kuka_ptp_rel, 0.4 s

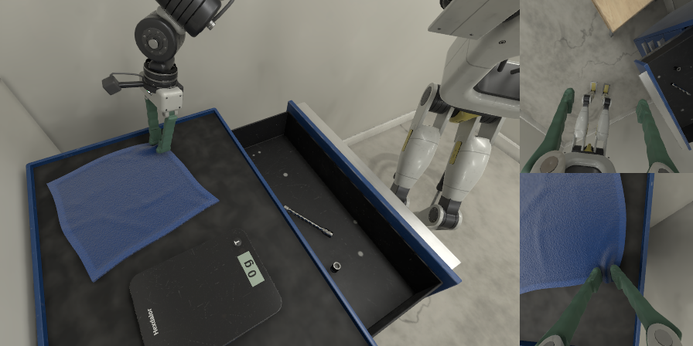R joints -9 120 -20 67 -22 33 -45, 465 -880 180, 22 -15 -96, -54 -84 1, 19. L joints 146 -5 -101 78 -84 34 172, 515 -36 331, -8 0 -100, 0 -100 0, 124. Torso joints 451. Camera 837 -551 668, -59 -12 -80, -27 96 6

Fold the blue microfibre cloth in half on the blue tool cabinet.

R: PTP_REL {A1 -0.67, A2 0.34, A3 0.54, A4 -0.23, A5 -0.16, A6 0.43, A7 0.28}
R: GRIP(4.3)
